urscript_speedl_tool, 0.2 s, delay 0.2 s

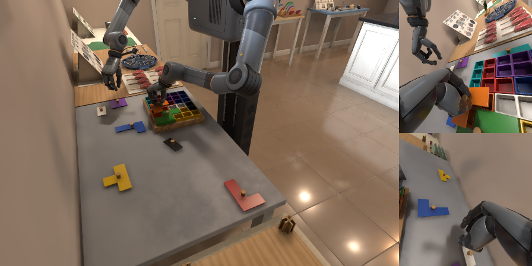R -412 510 1051, 0 100 0, -36 0 -93, 15, tips 16 31 123, 25 62 125, 6 62 125, -13 40 67. L -201 572 999, -3 100 2, 88 3 -47, 5, tips 17 -36 123, 24 -57 124, 6 -58 124, -13 -42 57. Base. Camera 674, 0 61 80, 100 0 0

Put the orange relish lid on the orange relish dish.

speedl(in_tool([0.000, 0.000, 0.000, 0.00, 0.00, 0.00]), a=5) # right
rq_move(214) # right
set_thumb([0.000, 0.000, 0.000]) # right
set_index([0.000, 0.000, 0.000]) # right
set_middle([0.000, 0.000, 0.000]) # right
set_ring([0.000, 0.000, 0.000]) # right
speedl(in_tool([0.000, 0.001, 0.044, -0.01, 0.01, 0.04]), a=5) # left
rq_move(255) # left
set_thumb([0.000, 0.000, 0.000]) # left
set_index([0.000, 0.000, 0.000]) # left
set_middle([0.000, 0.000, 0.000]) # left
set_ring([0.000, 0.000, 0.000]) # left
set_base([0.000, 0.000, 0.00])
